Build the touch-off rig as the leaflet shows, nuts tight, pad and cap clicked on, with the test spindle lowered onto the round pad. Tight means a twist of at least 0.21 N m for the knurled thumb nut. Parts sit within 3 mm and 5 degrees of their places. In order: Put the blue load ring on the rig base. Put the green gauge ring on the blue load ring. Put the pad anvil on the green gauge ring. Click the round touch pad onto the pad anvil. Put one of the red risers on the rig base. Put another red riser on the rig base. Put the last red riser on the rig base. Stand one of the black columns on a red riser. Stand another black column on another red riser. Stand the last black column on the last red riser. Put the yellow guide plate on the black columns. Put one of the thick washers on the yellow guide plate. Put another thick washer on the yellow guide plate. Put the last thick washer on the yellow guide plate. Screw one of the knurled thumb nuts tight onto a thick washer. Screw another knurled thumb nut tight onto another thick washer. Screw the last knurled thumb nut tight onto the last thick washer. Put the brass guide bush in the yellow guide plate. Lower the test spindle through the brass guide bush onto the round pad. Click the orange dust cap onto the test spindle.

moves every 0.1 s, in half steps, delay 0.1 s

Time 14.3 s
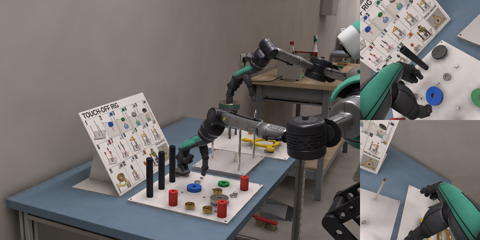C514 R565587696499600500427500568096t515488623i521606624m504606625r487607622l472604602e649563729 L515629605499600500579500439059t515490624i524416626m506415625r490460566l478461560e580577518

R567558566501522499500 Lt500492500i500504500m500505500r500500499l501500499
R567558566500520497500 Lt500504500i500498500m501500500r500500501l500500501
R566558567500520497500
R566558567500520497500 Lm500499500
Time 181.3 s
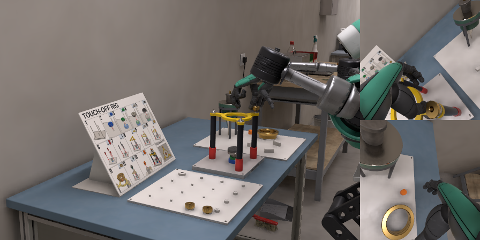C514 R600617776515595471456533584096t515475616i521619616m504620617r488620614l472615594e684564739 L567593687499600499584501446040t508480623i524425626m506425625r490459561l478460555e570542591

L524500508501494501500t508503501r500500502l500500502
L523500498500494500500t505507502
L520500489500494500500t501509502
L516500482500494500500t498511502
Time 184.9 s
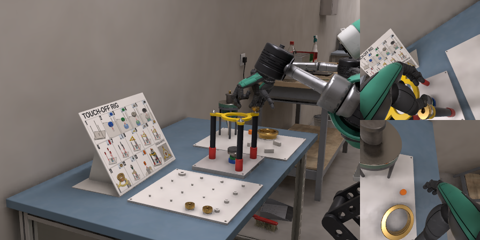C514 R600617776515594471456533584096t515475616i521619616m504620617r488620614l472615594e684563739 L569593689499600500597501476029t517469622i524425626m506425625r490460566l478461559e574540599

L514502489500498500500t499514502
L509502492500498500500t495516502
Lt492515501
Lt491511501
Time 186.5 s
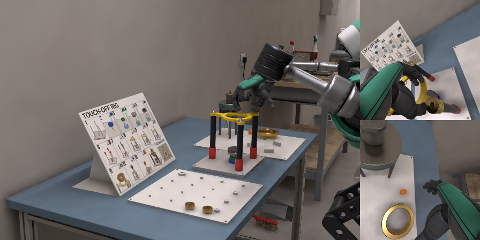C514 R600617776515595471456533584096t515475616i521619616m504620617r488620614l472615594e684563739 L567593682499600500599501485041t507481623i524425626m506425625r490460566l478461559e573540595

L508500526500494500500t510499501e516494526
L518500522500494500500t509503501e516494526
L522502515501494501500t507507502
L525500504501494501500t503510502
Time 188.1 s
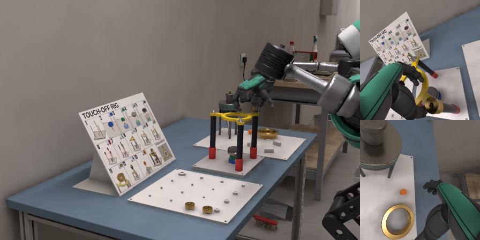C514 R600617776515595471456533584096t515475616i521619616m504620617r488620614l472615594e684563739 L567593681499600500600501500047t505487623i524425626m506425625r490460566l478461559e574540598

L502500526501494501500t512494501
L511500526501494501500t515497502
L519500520500494500500t514504502
L525502509500494500500t510508502e511496514
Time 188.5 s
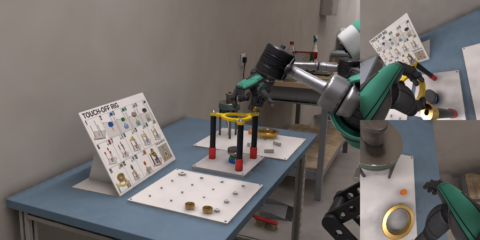C514 R600617776515595471456533584096t515475616i521619616m504620617r488620614l472615594e684563739 L566593684499600500600501502032t510472622i524425626m506425625r490460566l478461559e576540602

L526502498500494500500t505511502e508492506
L523500487500494500500t500513501
L518500481500494500500t496512501
L508500476t494509500
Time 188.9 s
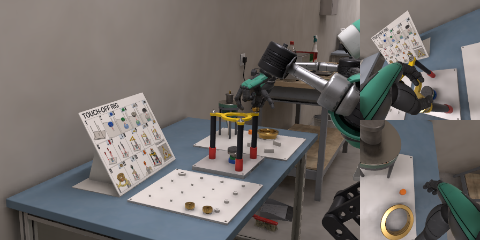C514 R601617776515594471456533584096t515475616i521619616m504620617r488620614l472615594e684563739 L571594686499600500600501507038t525478624i524425626m506425625r490460566l478461559e578540604

L501500472500496500500t493506500
L492498474500496500500t491501500
L484498477500494500500t490496500
L476498487t489491500
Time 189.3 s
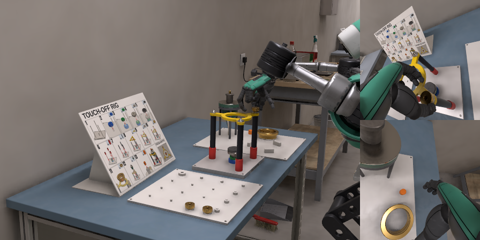C514 R601617776515594471456533584096t515475616i521619616m504620617r488620614l472615594e684563739 L572594681499600500599501510052t523492625i524425626m506425625r490460566l478461559e576539601

L473498495499494501500t491487499
L474500505499494501500t496484499
L478500515500494500500t502483499
L485498522500494500500t508484500
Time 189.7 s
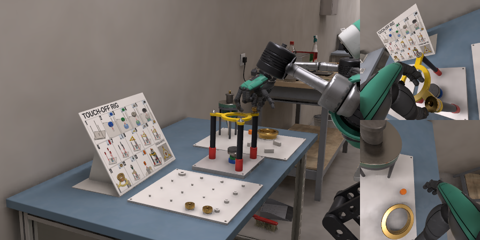C514 R601617776515595471456533584096t515475616i521619616m504620617r488620614l472615594e684563739 L568594680499600499599501514050t505490623i524425626m506425625r490460566l478461559e575540601

L494498525501494501500t513487500
L508502526500494500500t514494501
L516502520500494500500t512502501
L518502513t508507502
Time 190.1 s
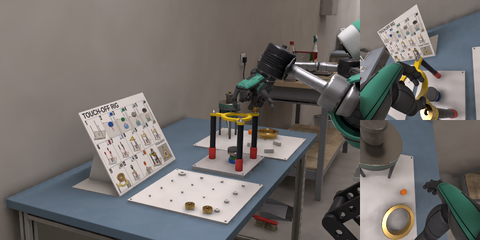C514 R600617776515595471456533584096t515475616i521619616m504620617r488620614l472615594e684563739 L566593684499600499598501518029t512469622i524425626m506425625r490460566l478461559e577541605

Lt505511502
Lt501513502
Lt498512502
Lt495512502
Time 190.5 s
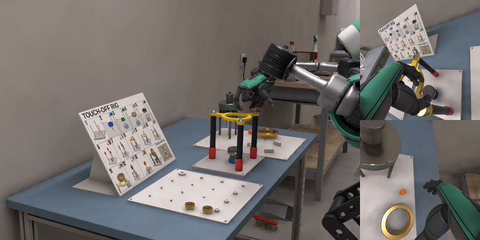C514 R600617776515594471456533584096t515475616i521619616m504620617r488620614l472615594e684563739 L568594686499600499598501519034t522474623i524425626m506425625r490460566l478461559e579541607

L494498505t494509501
L481498515t492509500
L498500518t493507500e504516516
L531500515t497499500e507514519
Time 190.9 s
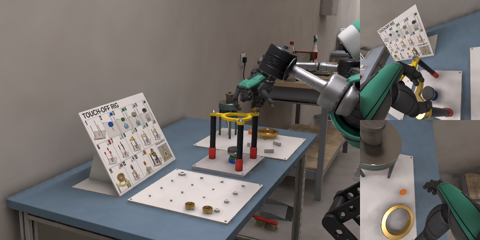C514 R600617776515595471456533584096t515475616i521619616m504620617r488620614l472615594e684563739 L567594687499600499598501519045t517485625i524425626m506425625r490460566l478461559e579542608

L551500496t500496500e501502501
L552500470t501495500e496484484
L535502464e494482479
hold
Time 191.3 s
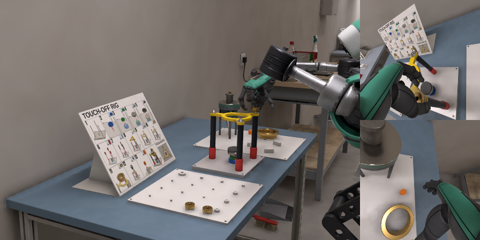C514 R601617776515594471456533584096t515475616i521619616m504620617r488620614l472615594e684563739 L575594686499600499598502519043t514483625i524425626m506425625r490460566l478461559e579542608

L502500496
hold
hold
hold
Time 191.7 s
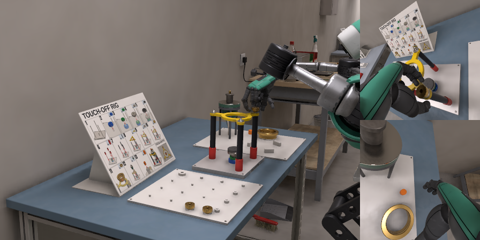C514 R600617776515594471456533584096t515475616i521619616m504620617r488620614l472615594e684563739 L576594684499600499598501519042t515482625i524425626m506425625r490460566l478461559e579541607

L501498499500488500500t500496500i500504500m500503501
L501498499500478500500t500494500i500506500m500504501
L500500500500482500500t500494500i500506500m500505500
Lt500494500i500506500m500506500
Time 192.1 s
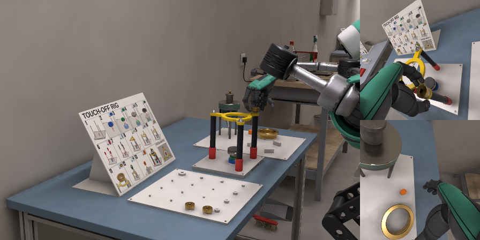C514 R600617776515595471456533584096t515475616i521619616m504620617r488620614l472615594e684563739 L576594683499600499596501527036t515479625i524428626m506427626r490460566l478461559e580541609

Lt500494500i500506500m500506500
Lt500494500i500506500m500506500
Lt500499500i500506500m500506500
Lt501489497i499505498m500505498
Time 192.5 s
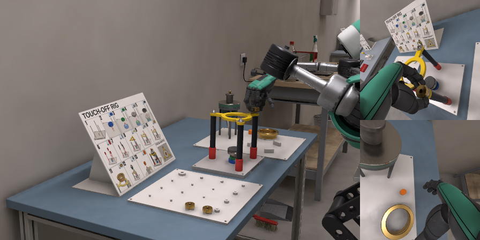C514 R600617776515594471456533584096t515475616i521619616m504620617r488620614l472615594e684563739 L576594684499600499595501530025t515474625i524434626m506433626r490460566l478461559e580542609

Lt503470489i498514495m500513494r500500498l501500498
Lt506454477i497521491m499520489r500500497
Lt506452474i496524490m499523488l501500497
L500498500t506452473i495525489m499524487r500500497
Lt507453474r500500497l500500498
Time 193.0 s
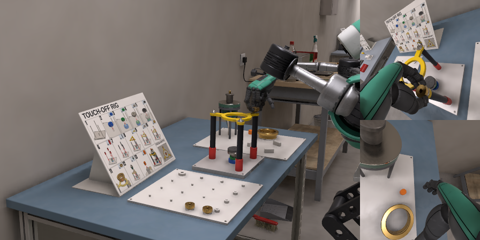C514 R601617776515594471456533584096t515475616i521619616m504620617r488620614l472615594e684563739 L576594684499600499596501530021t515472624i524436625m506435625r490460563l479461557e580542609

Li500527489r500500497l500500498
L502498496500504500500t503453474i504529488m502521489r500500497l500500498
L501498499500520500500
L500498500500538500500t497454474i502530487r500499497l500499498
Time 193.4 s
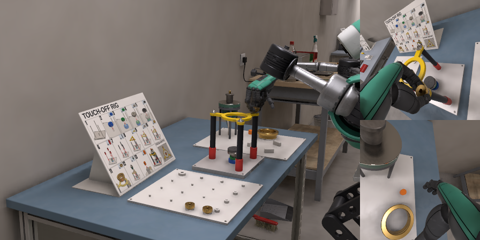C514 R600617776515594471456533584096t515475616i521619616m504620617r488620614l472615594e684563739 L576594684499600499596501529019t521470624i516434625m502439624r490460560l479461555e580542609

L499498499500550500500t496455475i497528488l500499498
L499498499500552500500
L497498497500552500500e479494457
L497498497500552500500t496456475i493523490m506521489r499499499l500499499
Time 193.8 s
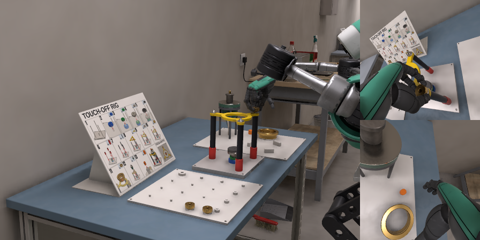C514 R601617776515594471456533584096t515475616i521619616m504620617r488620614l472615594e684563739 L577594684499600499600501502015t521469624i526438625m499439624r490459557l479460552e576541602

L496498498500552500500
L496498496500552500500t496456475i495524489m506523487r500499499l500499499
L496498490500550500500t503455474m503523487r500498499
L496496487500550500500e479510451
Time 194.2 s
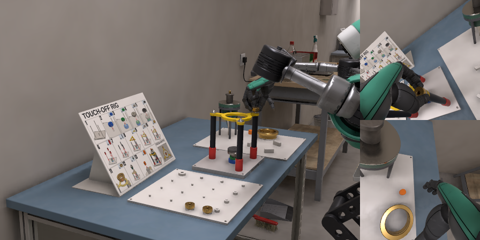C514 R601617777515594471456533584096t515475616i521619616m504620617r488620614l472615594e684563739 L577594685499600500594501465017t519469624i516437625m502436626r490459557l478459551e571542594

L498496489500552500500e480510450
L506496486500552497500t495484491i502520491m496520491e482514454
L509496486500552500500e483520458
L510496488500550500500t495485490i502520490e486520464
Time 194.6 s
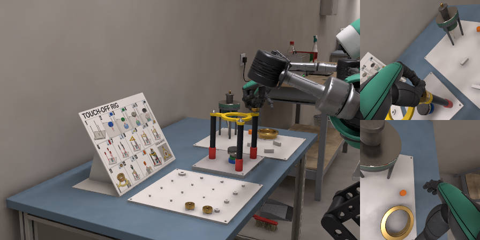C514 R600617777515594471456533583096t515475616i521619616m504620617r488620614l472615594e684563739 L575594685499600500575501434000t527442613i518444623m508442622r490457556l478458551e567544585

L509498486499534499500t495483489i502522490m497520490
Lt495483488
Li500524489m497519490
L513498490m498518490
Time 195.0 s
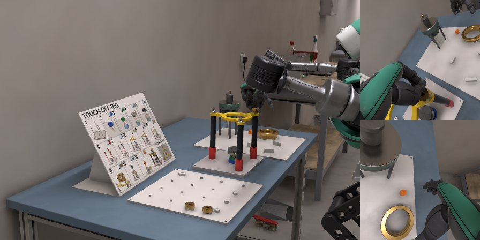C514 R600617776515594471456533584096t515475616i521619616m504620617r488620614l472615594e684563739 L575594685499600500553501415000t529441614i520442625m506446622r490457556l478458551e565547581

Lt492490493i499521492m499514493r500499498l500499498
L504496496500500500500t491496497i499517494m499510495
Lt489503501i499513497m500505498r500499498
Lt488509503i499508499m501500500r500499498l500499498
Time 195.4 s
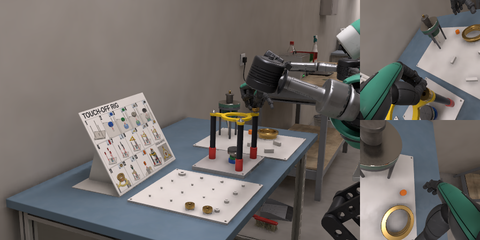C514 R600617776515594471456533584096t515475616i521619616m504620617r488620614l472615594e684563739 L574594685499600501554501416000t530442614i522443625m504450622r490456554l478457550e565547580

L509498495500500500500t487516506i501503501m501496502
Lt488518507i501501501m501496502r499500501l500500501
Lt490516507i500502499r499500503l501502503
L510506490t491517507i500501499m500496500r500501503
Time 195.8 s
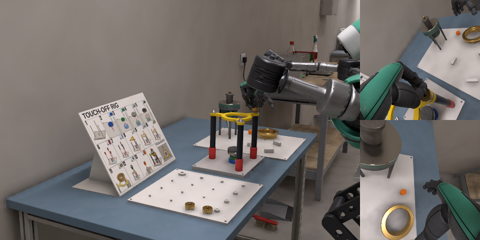C514 R600617776515594471456533584096t515475616i521619616m504620617r488620614l472615594e684563739 L575593685498600502553502415000t527448615i522441628m506446624r490456553l477457548e565547580

L517508486494500497500t490525508i501492500m500489501r500502506l501502505
L519508485t490533508i502484500m500483500r500503508l501502506
Lt492535509i501487499m500484500r500502508
Lt493536507i501491498m500489499
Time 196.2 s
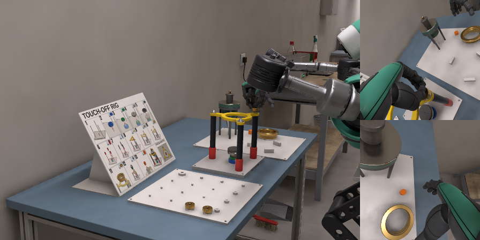C514 R600617776515594471456533584096t515475616i521619616m504620617r488620614l472615594e684563739 L577592684499600500553501415005t521454617i523433628m506434626r490459560l478460554e565547581

Lt493535506m500496500l500500502
Lt493536505r500500502
L500508497500498500500t498513501r500500501l500500502
L500498500500474500500t501494500
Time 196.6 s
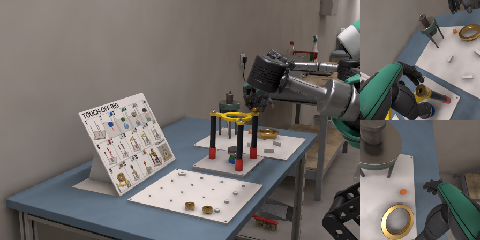C514 R600617776515594471456533584096t515475616i521619616m504620617r488620614l472615594e684563739 L577594683499600499553500415051t513491624i523425626m506424625r490460565l478460558e565547580

L501498499500440500500t502488500
L501498501500416500500t502490500e528464559
L501500501500410500500l501501501
L501498501499408501500
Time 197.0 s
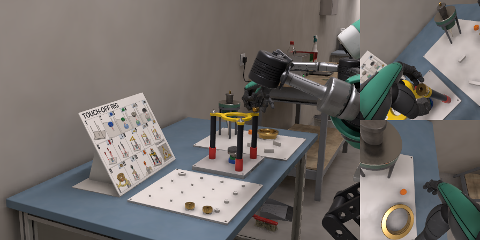C514 R600617776515595471456533584096t515475616i521619616m504620617r488620614l472615594e684563739 L577594683500600499580499440045t514484624i523425626m506424625r490460566l478460559e568543587

L500500500499408501500e539488576
L500500500499408501500
L501500499500410500500e543498572
L503500500499436501500
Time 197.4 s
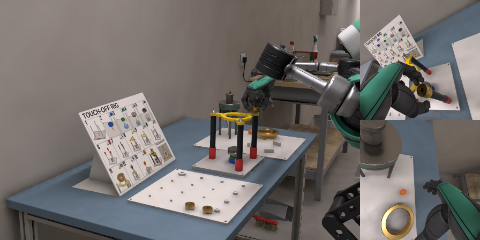C514 R600617776515594471456533584096t515475616i521619616m504620617r488620614l472615594e684563739 L577594683500600500600500492042t515482624i523425626m506424625r490460566l479461560e576540602

L501498499499470501500
hold
hold
hold
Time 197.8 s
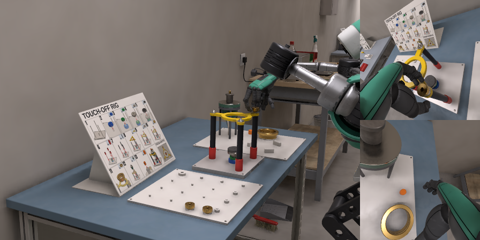C514 R601617776515595471456533584096t515475616i521619616m504620617r488620614l472615594e684563739 L577594683500600500595500530042t515482624i523425626m506424625r490460566l479461560e580540608

L501500501
Lt500497500i500505500m500504500
L500504500t500496500i500506500m500505500
L499506499t500496500i500506500m500505500
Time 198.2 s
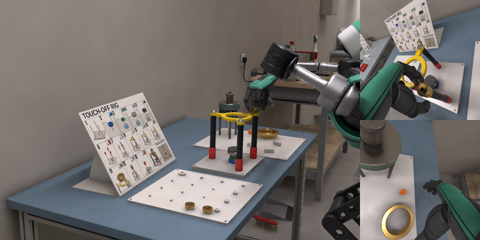C514 R600617776515595471456533584096t515475616i521619616m504620617r488620614l472615594e684563739 L577594683500600499596500529041t515481624i523426626m506425625r490460566l479461560e580541609

Lt500496500i500506500m500505500
Lt500496500i500506500m500505500
Lt500496500i500501500m500505500
Lt500496500m500505500
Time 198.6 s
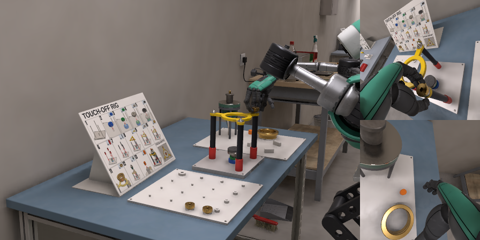C514 R600617776515594471456533584096t515475616i521619616m504620617r488620614l472615594e684563739 L577595683500600499596500530029t515476624i524432626m506432625r490460566l479461560e580541609

L503500500t500496500i500500499m500505500
Lt500495500m500500499
Lt500497499i500504499m500503499
Lt502479493i498514497m499512495r500500498l500499498
Lt504463483i497523493m499521491r500500497l500500497
Lt506456476i496526490m499524487
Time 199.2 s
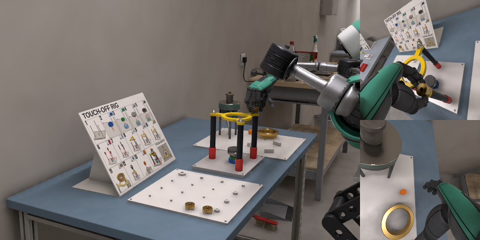C514 R600617776515595471456533584096t515475616i521619616m504620617r488620614l472615594e684563739 L577595683500600499596500529023t515471624i524432625m506435625r490460566l479461559e580541609

Lr500500497l501500497
Lt506460480i497525491m500520490r500500497
L500498500500506500500t505465484i499524491m505511495l501499498
L497498500500524500500t505462481i498528489m505511495r500500497l500500498
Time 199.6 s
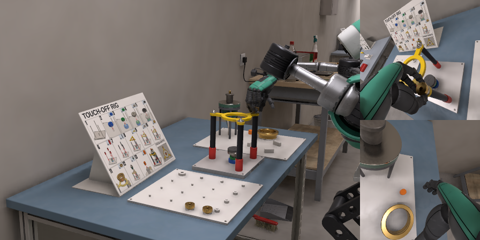C514 R601617776515595471456533584096t515475616i521619616m504620617r488620614l472615594e684563739 L577595683500600499596500529016t515468623i524431626m501443622r490460561l479461555e580541609

L497498503501542499500t505458477i495530487m503514493l500500498
L498498507501552499500t505458476r500499497l500500498
L500498508500554500500t506458476l500499498
L501498507500554500500i488528488r500499498
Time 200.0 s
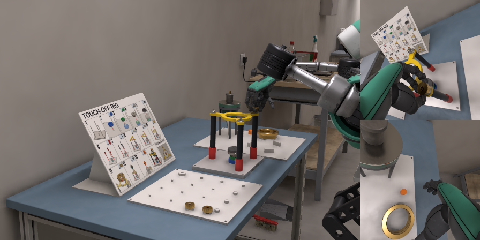C514 R600617775515595471456533584096t515475616i521619616m504620617r488620614l472615594e684563739 L577595682500600499600500501012t511467623i532435625m504443623r490459558l479460553e576541603

L503496509501550499500t512459477r500499498l500499499
L503496509501538499500
L503496509503526500500i492531486r499499499l500499499
L504496510503520500500t514462478i493532485m501511494r499498499e496494484
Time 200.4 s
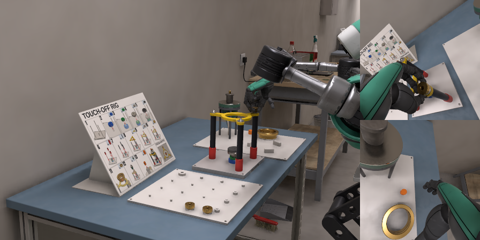C514 R600616775515595471456533584096t515475616i521619616m504620617r488620614l472615594e684563739 L577595681500600498596499471009t508463622i526433626m504446622r490458556l478459551e572542595

L508492512503520500500t518464479i494536484m501512495
L508490512501520501500t515464479i497529489m501514493
L511490512501524501500
L514490512503536500500t515465479i497528488m500516491
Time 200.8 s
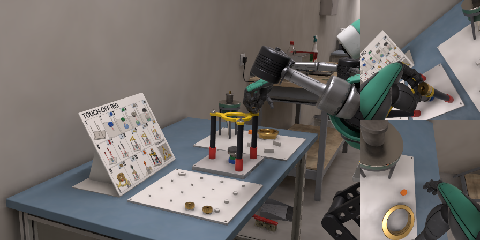C514 R600617775515595471456533584096t515475616i521619616m504620617r488620614l472615594e684563739 L575596681500600498591500459000t506457620i521437626m505448622r490457556l478458551e571541592

L512490513501548499500i498529488
L515490513501554499500t515465479m500517490
L521490513503552500500i493528488m499519489
L527490511503540500500t514471482i494527488m499521488
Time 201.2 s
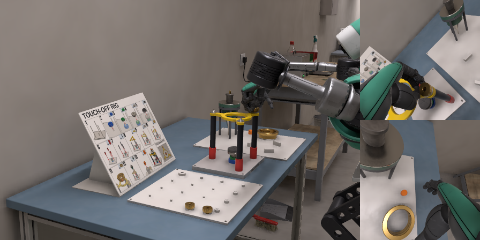C514 R599617776515594471456533584096t515475616i521619616m504620617r488620614l472615594e684563739 L574596682500600498578499437000t507450617i525440626m506446624r490457556l478458551e567544586

L528490504500528500500m498524486
L531490501501522499500m498525486e498500489
L530490502503522500500t512473482i495526487m498526485e498500489
L530490502503522500500e497504491
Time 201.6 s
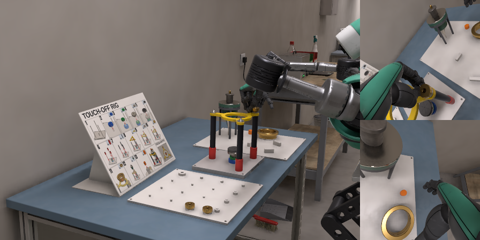C514 R599617776515594471456533584096t515475616i521619616m504620617r488620614l472615594e684563739 L574596683499600499563499422000t509446617i523442626m507443626r490457556l478458551e566547582

L531490501501522499500e496506490
L531492501501522499500m497527484e496506490
L533490500501522499500e497504491
L533492500501524499500e497504491
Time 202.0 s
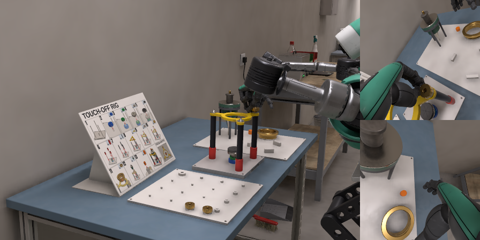C514 R599617776515594471456533584096t515475616i521619616m504620617r488620614l472615594e684563739 L573596683499600499552500415000t509446617i523443626m507442626r490457556l478458551e565548580

L533492500501524499500m497528484e497506494
L534490498501522499500
L534490498501522499500i495527487
L534490498500522500500m497528483
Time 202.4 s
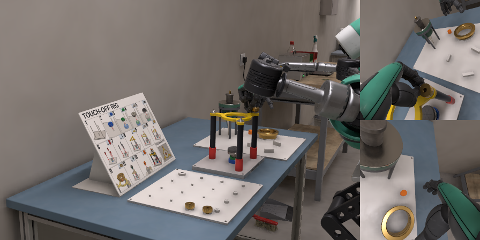C514 R599617776516594471456533584096t515475616i521619616m504620617r488620614l472615594e684563739 L573596683499600499543500410000t509446617i523442626m507442627r490457556l478458551e564549578

L533490497500522500500t512473481
L531492495501522499500
L531492495501524499500
L533492494501524499500
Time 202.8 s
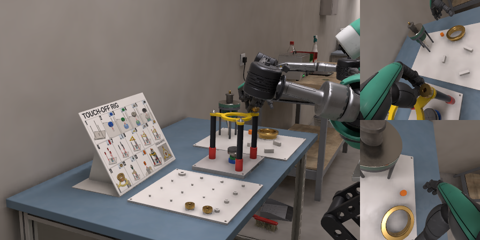C514 R599617776515594471456533584096t515475616i521619616m504620617r488620614l472615594e684563739 L573596684499600499530500405000t508446617i523442626m507442627r490457556l478458551e564551577

L533492494501526499500
L533492491501538499500
L533492491500546500500
L531492490499540499500
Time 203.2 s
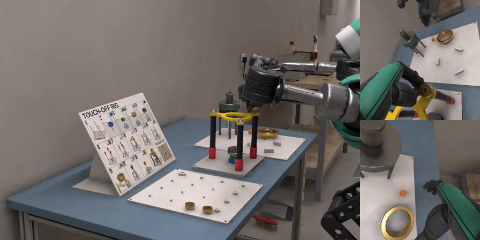C514 R599618777515594471456533584096t515475616i521619616m504620617r488620614l472615594e684563739 L574595685499600500510500401000t509445617i523442626m507442627r490457556l478458551e563554576

L526492487500528500500
L523492484501522499500m497529482e499504496
L523494484500522497500
L523494484499520499500
